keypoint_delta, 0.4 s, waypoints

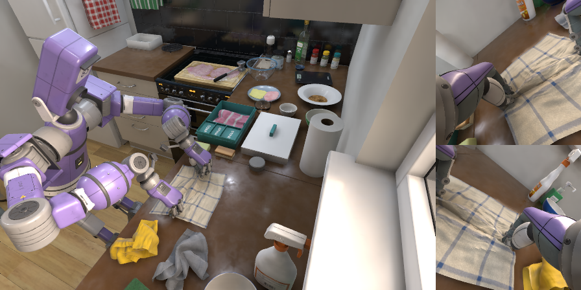R -182 738 502, 2 100 -1, 89 -2 -45, 0, tips 14 42 124, 21 47 124, 7 49 125, -13 47 122. L -97 739 666, 2 100 -1, -89 2 45, 0, tips 15 -37 125, 22 -50 125, 5 -48 125, -13 -47 122. Base. Camera 754, -3 66 75, 100 5 0

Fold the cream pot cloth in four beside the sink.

R500489499500500500500500500t506538478i497479488m498489494r500500500 L501503500499499501499499501t506460478i496525487m500512493r500500500
